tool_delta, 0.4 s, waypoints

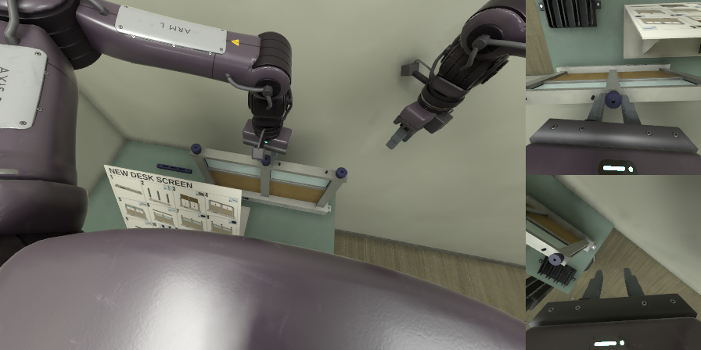R 351 413 326, 0 100 0, 87 0 50, 38. L 9 480 313, -1 100 0, -95 0 31, 29. Base. Camera 771, 0 88 48, 100 0 0

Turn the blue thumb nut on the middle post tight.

R500500500500500500500 L500500500500500524471 B500500500
